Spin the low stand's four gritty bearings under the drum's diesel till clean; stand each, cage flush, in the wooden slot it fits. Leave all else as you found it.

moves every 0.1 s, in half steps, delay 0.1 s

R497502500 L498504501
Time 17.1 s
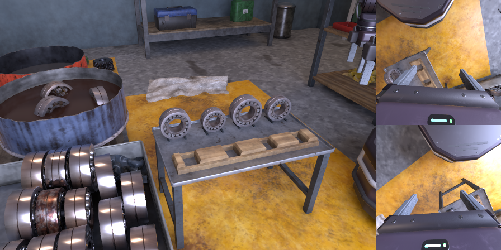C531 R651588495500600500481500402110e728523504 L616576414500600500480500402110e699524384

L497504500 B501498501
B503494503
R498504501 B506488506
B510481509
B513475511
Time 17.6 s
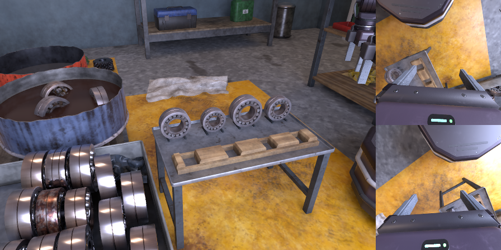C531 R649588498500600500482500402110e726523507 L615576416500600500482500402110e699524387

B516469514
B519465517
B521460519
B523455521
B526451524
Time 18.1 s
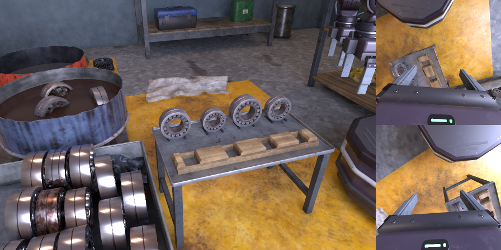C531 R638588516500600500489500401110e714523531 L610576432500600500489500401110e695524409

B528448526
B530444527
B531441527
B533440529
B533439530
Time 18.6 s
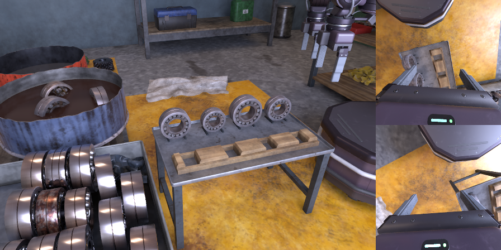C531 R619588540500600500499500400110e693523563 L600576453500600500499500400110e686524440

B534437530
B534437530
B534438530
B533438530
B533439529
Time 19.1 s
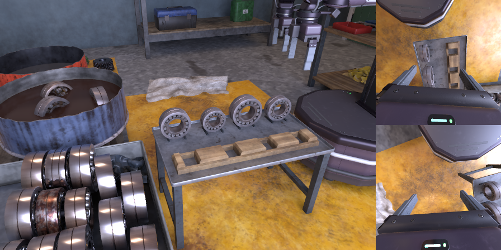C531 R595588564500600500511500401110e666523596 L586576476500600500511500401110e674524473

B532441528
B530444527
L499504498 B528448525
B526452523
B524455521
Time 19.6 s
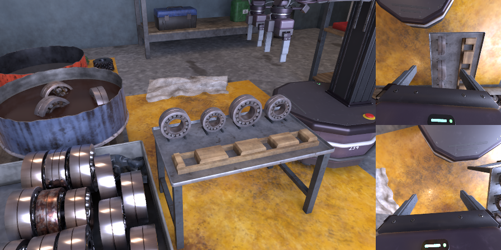C531 R574588582500600500520500402110e644523617 L573576493500600500520500402110e662524495

B521459520
B518464517
B516470514
B514475511
B511481508
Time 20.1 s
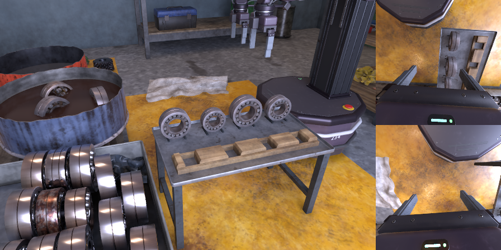C531 R557588594500600500527499404110e622523636 L563576505500600500527500404110e651524516

B509488506
B506494504
B505497503
B507496507
B511491514
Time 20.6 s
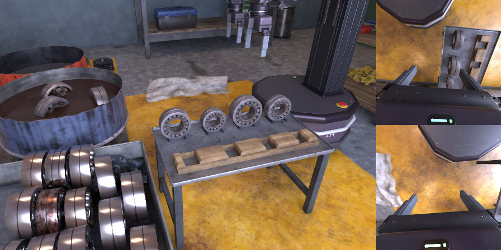C531 R553588595500600500529500404110e618522640 L560577506500600500528500404110e649524519

B515486521
B520481527
B524478533
B529474540
B534471546
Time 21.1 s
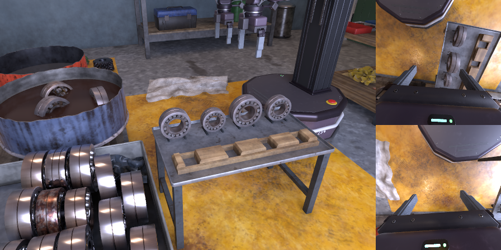C531 R536588591500600500539500408110e596522643 L553577503500600500539500408110e640524526

B539468551
B543465556
B547462560
B550460563
B552459566
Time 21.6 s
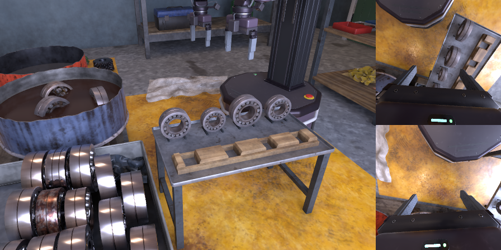C531 R506588577500600500558500419110e553522642 L542577496500600500558500419110e622524537

B554458568
B556457570
B556456571
B556456571
B555457570
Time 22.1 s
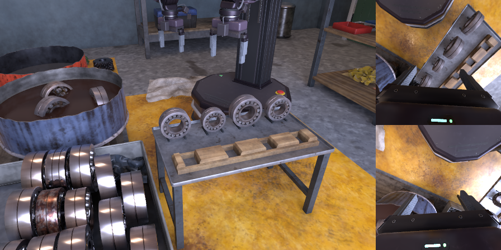C531 R474588552500600500578500437110e503522627 L530577483500600500578500437110e597524544

B555457569
B553458567
B550460563
B547463560
B545465557
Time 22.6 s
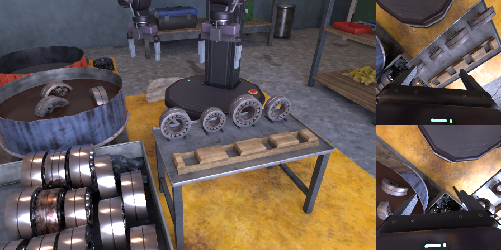C531 R451588522500600500591500458110e460522601 L523577469500600500591500458110e572524545

B541467552
B536470546
B531474541
B527477535
B522481528
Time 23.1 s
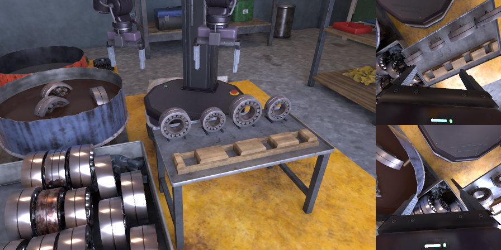C531 R441588498500600500597500474110e436522578 L520577458500600500597500474110e556524541

B517486522
B511491515
B506495508
hold
hold
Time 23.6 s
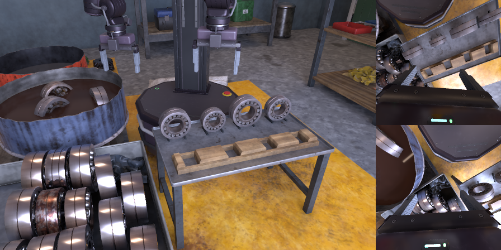C531 R438588491500600500598500479110e430522570 L520577455500600500598500479110e551524540

hold
hold
hold
hold
hold
Le509500492
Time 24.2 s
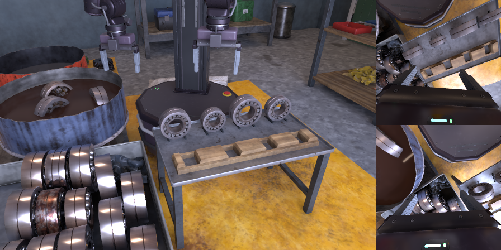C531 R438588491500600500598500479110e430522570 L520577455500600500598500479110e551524540

hold
Le508500488
R500502503500500500460 L501502502500500500460
R494496511498504501460 L505502512496504498460
R486486523497512503460 L515504527490508498460
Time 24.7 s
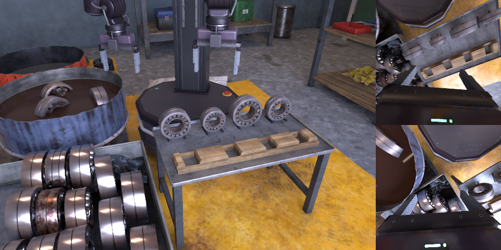C531 R438588492500600500598500478110e430522571 L520577456500600499598499478110e554524539

R476474539495520504500 L522506544483514496500
R468464552493526504500 L529508557478520496460
R462458560491532505460e546478574 L532508565475524495471e570468580
R459456562492534507460e547472573 L534508566473524494500
R457454564492534507460e546468568 L533508562473522494500
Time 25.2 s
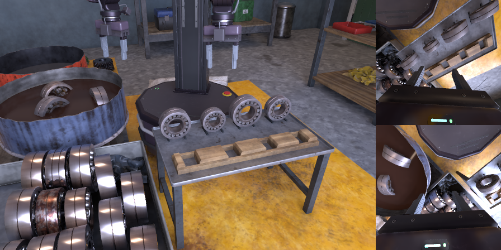C531 R429577505495600494589501454066e438517589 L528578471503598478592489462070e571517559

R456454562492532507460e542464564 L530506553474522491500
R457454564492532507460 L524502540474520485500
R459454562492534507463 L521502527476514478500e579478439
R459458559492532507500 L521502519476510476500e529502445
R461462555493530504500 L519500515476510473500e498512467
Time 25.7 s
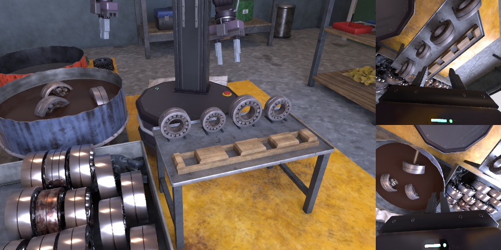C531 R418565521488599489572501431001e445508603 L534578480510590457582468453054e590507557

R470470545494524502500e573476508 L519498515476510473500e477514501
R482480531497516503500e552484502 L519498515476510473500e462510538
R490490519500508503500e534492497 L516498515476510473500e459504557
R495498510498504501500e522498494 L515498514476510473500e460498558
Re512500495 L516496512476510473500e463494556
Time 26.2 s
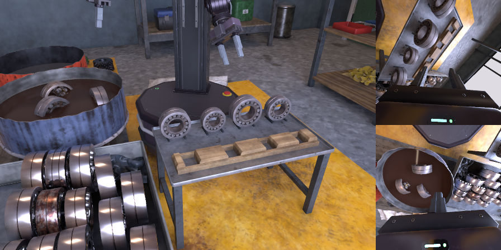C531 R412557530484598488560500420000e459502607 L539577485526571435563436456054e583509563

L515496514476510476500e467490553
L513496512476510476500e468488549
L512494514475510474500e467488544
L512494514475510474500e466486540
L512494514475510474500e466486537
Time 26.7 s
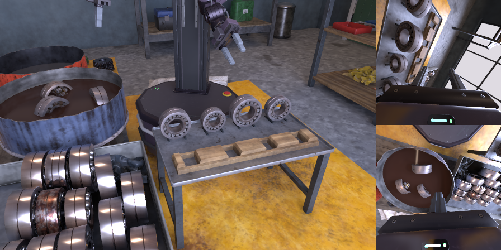C531 R411558530483598487560500420000e459502607 L542575488533549420543416467054e576507574

L512494514475510474500e465488533
L512494514476510476500e464490529
L512494514478512474500e464490526
L510494515476512473500e465496517
L510496515476510476500e468502509
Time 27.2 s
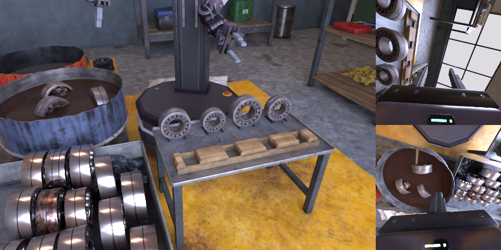C531 R411558530484598487560500420000e458501608 L546573493533518407516402486054e563504583

Re516504488 L510494512478508477500e469504503
L508496509481508482500e473502502
L505498509488506486500e480500501
Re512502492 L502500506493502492500e491498502
hold
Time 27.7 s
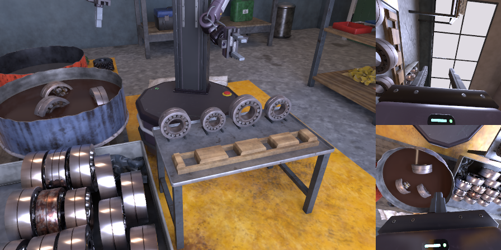C531 R411558530484598487560500420000e459502608 L547572495528500404500400500054e556506583

hold
hold
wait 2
L500504500
L500506500
hold
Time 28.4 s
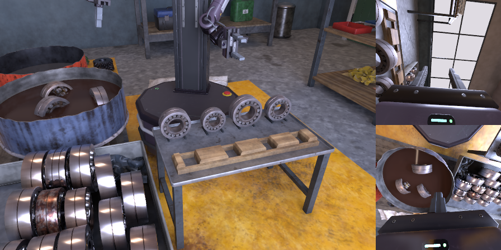C531 R411558530483598487560500420000e459502607 L547572495529500404500400500054e556506583

L502504499
hold
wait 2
R503510500e510506494 L500508500
R503520500e510518494 L500520500e505514503
R503534500e510530494 L500532500e505526503
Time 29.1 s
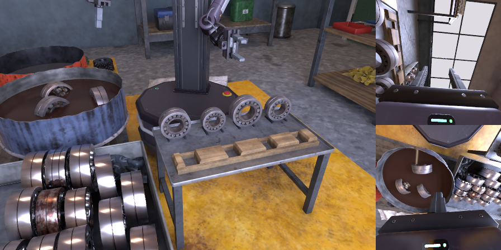C531 R412559530484598487560500420000e459504607 L548574495529500404500400500054e556508583

R503544500e503538500 L500542500e503536503
R503554500e475532519 L500552500e500542500
R501560502e449524533 L500558500e496546498
R501556502e466530522 L500554500e499544498
R503548500e500540503 L500548500e504540502
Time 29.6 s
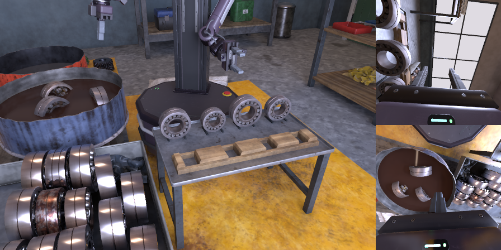C531 R411573530484598488560500420000e450512613 L547587495529500404500400500054e554520582

R504544499e518546493 L501544502e507538505
R503544500e516546491 L503544500e507538505
R501544502e513546494 L500544500e505538503
R501548502e498540501 L500548500e504540502
R502548499e506542498 L500546500e505540503
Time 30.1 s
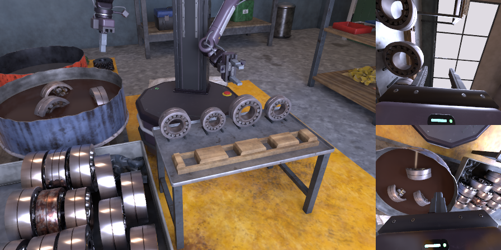C531 R411584530484598487560500420000e451524613 L547599495529500404500400500054e554532582

R503546500e513546494 L502544499e505540503
R503544500e518546493 L500544500e507538505
R503546500e507544496 L500546500e505540503
R501548502e507544496 L500546500e505540503
R501542502e537554478 L500540500e508536506
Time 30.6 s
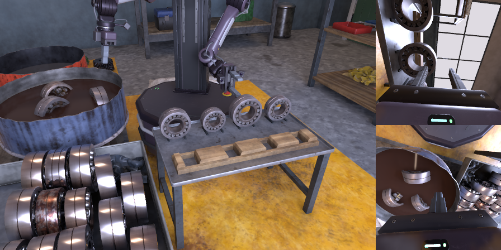C531 R411596530483598487560500420000e451536612 L547610495529500404500400500054e555544582

R503530500e573560455 L500530500e514530509
R503518500e553536467 L502518499e511516506
Re519508489
hold
hold
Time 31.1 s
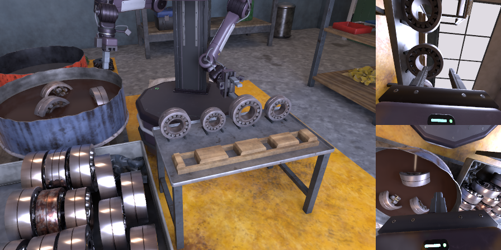C531 R411600530483598487560500420000e460544607 L548614495529500404500400500054e556548583

L500504500
hold
R505504496499498498500 L502502490
R511506491495492497500 L508502469
R520506483489486496500e446472544 L512502455
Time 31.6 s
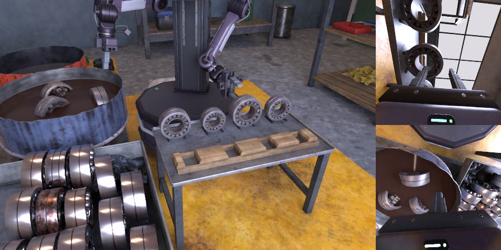C531 R412600529485598485562498421000e460544607 L548614492529500404500400500054e557549582

R526508478483480493500e437462555 L513502451
R530508474481476490500e463468537 L515502453
R532506472481474490500 L516502452
R532506470481472490500 L514504456
R532506470479472491500 L513504460
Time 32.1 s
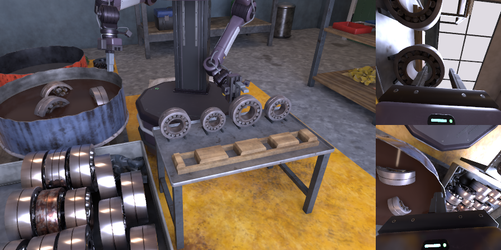C531 R420601522498595467577480439000e450537616 L552614479529500404500400500054e561552577

R532504472478472490500 L509504471500500500460
R532504472480474489500 L504502486500500500460
R532504472481474490500 L502502499500500500460
R533504471481472490500
R532504472480472489500 L500504500500500500460
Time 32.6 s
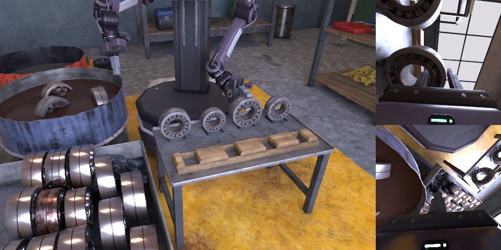C531 R428601515515587453586465463000e447537617 L553614475529500404500400500037e562553575

R532502472480474489500 L500502500500500500468
R533502474481474490500
R533502474479472491500
R532502475479472491500
R532502475481474490500
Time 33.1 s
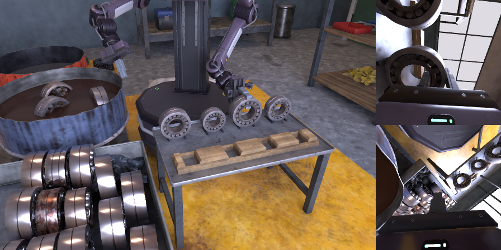C531 R437601507537574444588452494000e441541614 L553614475529500404500400500032e562553575

R532502475482474489500
R528502478481476490500
R522502483485480492500
R518502487489486494500
R512502492495490497500
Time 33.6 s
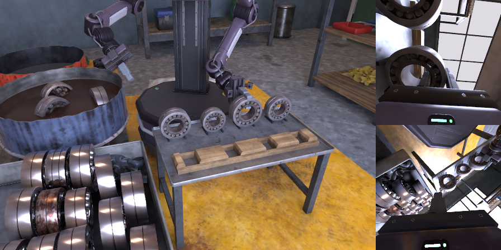C531 R444601501556561443581446522000e432547607 L553614475529500404500400500032e562553575

R505502496497496500500
hold
hold
hold
hold
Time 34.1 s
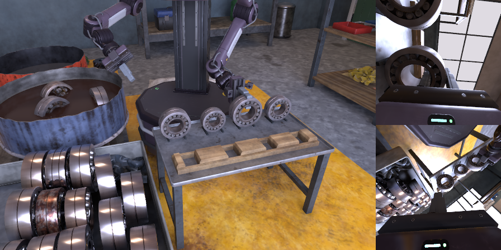C531 R445601501557560444581446524000e432548607 L553614475529500404500400500032e562553575

hold
R501504502
hold
hold
hold
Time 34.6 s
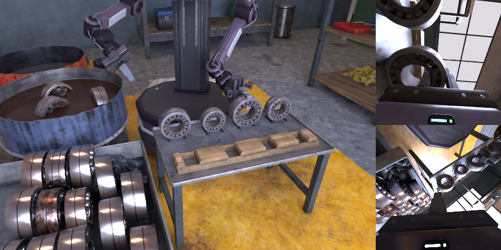C531 R445601501557560444581446524000e432548607 L553614475529500404500400500032e562553575

hold
R509502498496494498500 L497480500
R517500496490486495500 L496458501
R526498493485478492500e467504486 L486438499497510500500
R534496494481474490500e453502483 L474430504496522498500
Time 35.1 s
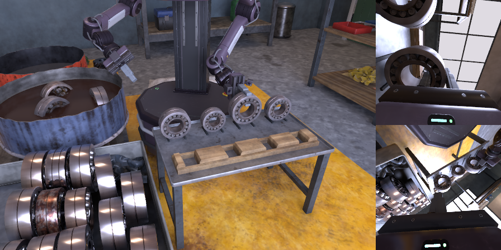C531 R449601500564554446576445535000e428549605 L552608476526502403500400498032e567550578

R537496494478472490500e446504478 L460436509497530500500
R539496493477470488500e438504472 L452444512496534501500
R537498494477470488500e447508464 L447450512496538501500
R537498494478470490500e450508458 L447454512496538498500
R539496496480470489500e448506452 L450462512494538500500
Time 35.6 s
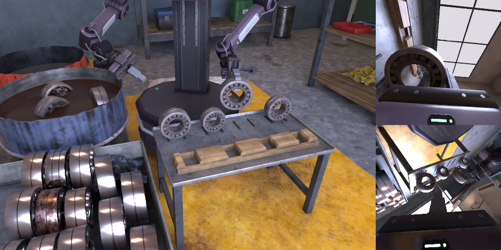C531 R459599497582536457557449565000e414551596 L539595479493502400500400498032e588540577

R536496495478470487500e457508447 L451470514496538501500
R536496495477470488500e456508443 L451476514497538500500
R537496497478470490500e458506439 L451480514497536500500
R537498497478470490500e459504432 L451482516497536503500
R536498495478470487500e458498425 L449480518497538503500
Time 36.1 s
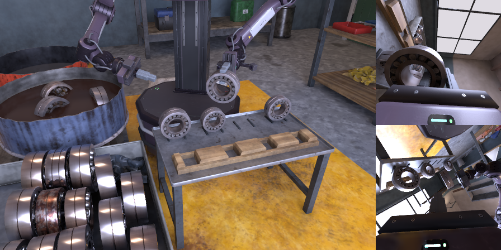C531 R470598496595520477530461587000e402553579 L526591483458501409500400499032e602534567

R534498497480470489500e462496419 L449482518497538500500
R533496498478470490500e469494416 L449482518496536501500
R534498500478470490500e478492413 L452484518497536503500
R534498500478470490500e487490408 L452482521498538501500
R536498498477470488500e493488403 L452482521498538501500
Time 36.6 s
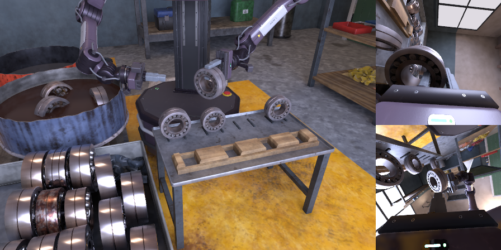C531 R479597495600507502500478598000e394551555 L512589488429502430499400499032e610530553

R534498497477470488500e501486401 L452482521497538503500
R531500499481472490500e508484406 L453482519497536503500
R527500500482474492500e516482412 L452480521497536503500
R520502501486480493500e516484433 L453480519498536501500
R514502501490486495500e510486454 L458482518498532501500
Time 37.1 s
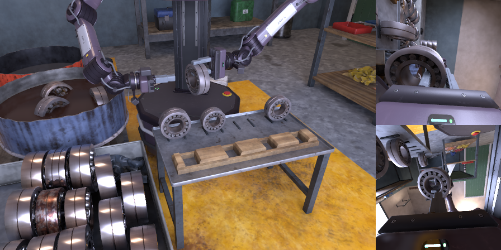C531 R486596494597500524476496597000e396548534 L501587494410501456499400499032e613529543

R507502502493492498500e503490473 L469484513497524503500
L481486511498516504500
L488486505500508503500
R501502502 L491488502498504501500
hold
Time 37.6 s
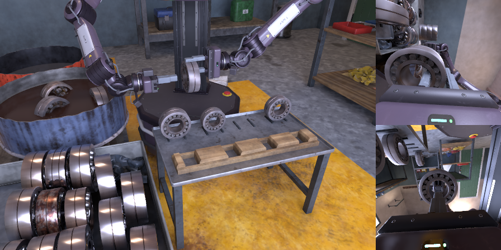C531 R488596494596500528472500596000e398546528 L495586496404502472499400499032e614529536

L497490500498500504500
hold
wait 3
L497490503
R498500501 L495488504
hold
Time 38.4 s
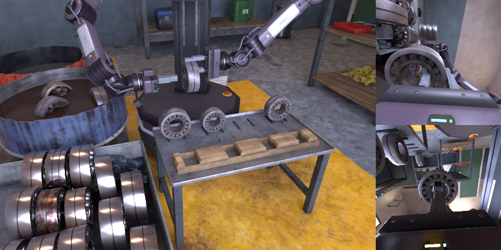C531 R488596494596500528472500596000e398546528 L495585496404501472499400500032e614530536

hold
R503502503 L498490501
R518502508
R535500512
R542500514
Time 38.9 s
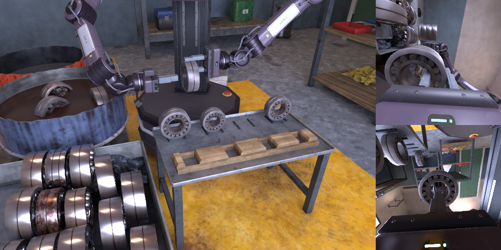C531 R490596495596500528472500596000e399547529 L495585496404501472499400500032e614529536

R542502514500500500540
R537502513499500498540
R530502511499500498540
R517502507500502500540
R505500503500500500540
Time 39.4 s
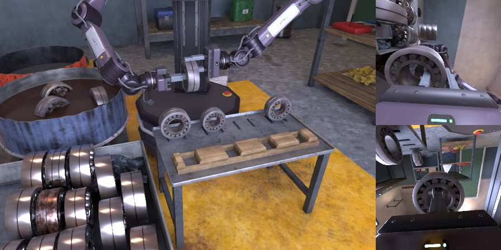C531 R500596498596500529471500596000e402551531 L495585497404501472499400500032e614529536

R500502503500500500540
R498502501500500500539
hold
hold
hold
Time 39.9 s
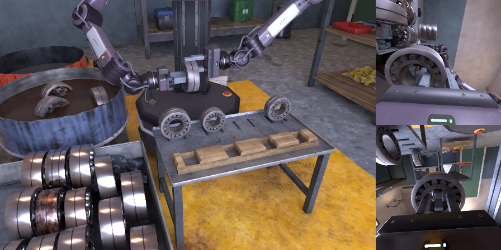C531 R500596498596500528472500596039e402551531 L495585496404501472499400499032e614529536

hold
hold
L497498503498500501526
hold
L498496501
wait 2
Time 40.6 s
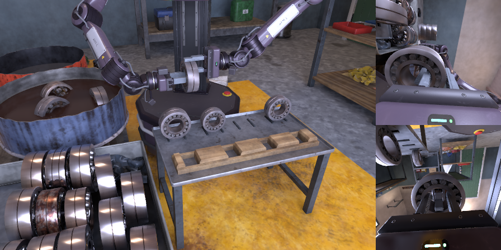C531 R500598498596501528472500596040e402551531 L494584496404499472501400500048e614530536

hold
R506486500
hold
hold
hold
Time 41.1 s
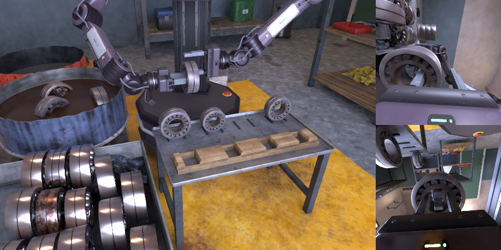C531 R500598498596502528472500596040e402551531 L494584496404500472500400500058e614530536

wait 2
R493490498
R472490492
R451492487
R439494484
R436494484502502499500
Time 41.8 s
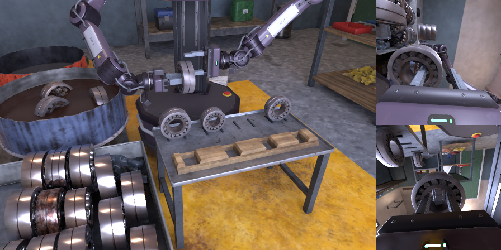C531 R493597496596502528472500596040e399548529 L494585496404500472500400500058e614530536

R437496488505508503500
R441498496509512511500
R442500503513518518500
R440502504516522521500
R439504506516522521500
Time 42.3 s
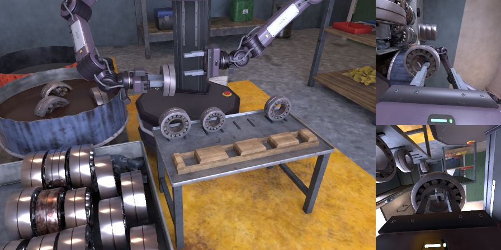C531 R476599494598513518483490598040e388543541 L494585496404500472500400500058e614530536

R439502506513520521500
R439502506513520521500
R440502507514520522500
R440502507514520522500
R439502506513520521500
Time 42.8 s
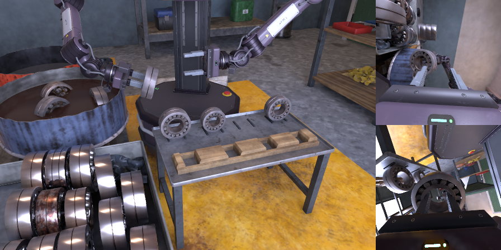C531 R459602496593536502508475596040e378534557 L494585497404500472500400500058e614530536

R437502507513522521500
R437502507514522522500
R437502507514520522500
R434502507511520522500
R434502510511520522500
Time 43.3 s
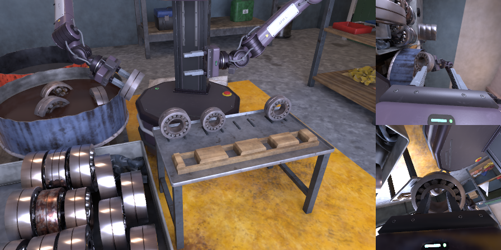C531 R442606497580559490535467588040e371522566 L494585497404500472500400500058e614530536

R434502510514520522500
R434500507514520522500
R433500508513520524500
R433500511513520524500
R431500509513522524500
